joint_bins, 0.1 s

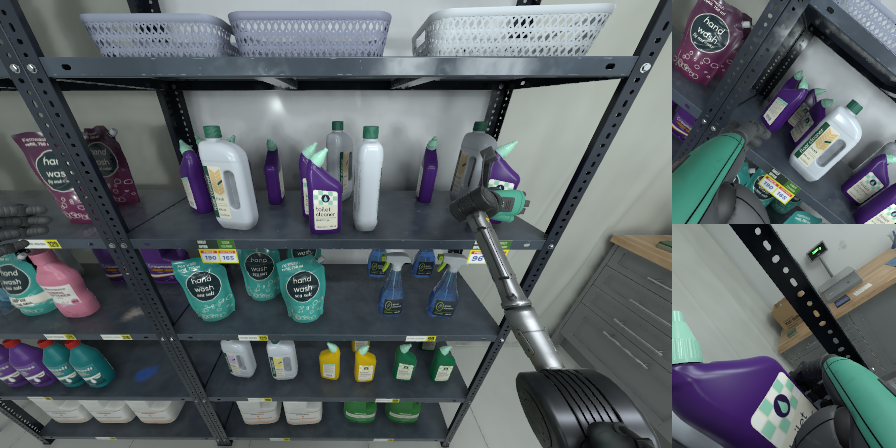R joints 46 16 -9 81 -42 -74 130, 678 -421 87, 93 -26 -25, -27 -96 -1, 78, tips 15 0 125, 21 93 126, 4 94 126, -13 93 122, -28 91 109. L joints -2 31 65 134 86 -86 64, 331 390 155, 55 -79 -26, -82 -57 0, 96, tips 15 36 106, 21 -130 107, 4 -131 108, -13 -131 105, -30 -123 86. Torso joints 430. Base. Camera 94 1 299, 89 1 -46, 1 -100 0

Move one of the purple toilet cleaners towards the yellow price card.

131 127 128 121 125 128 132 168 128 128 128 128 128 128 128 128 128 128 128 128 128 128 128 128 128 128 128 128 128 128 255 128 128 128 128 128 128 128 128 128 128 128 128 128 128 128 128 128 128 128
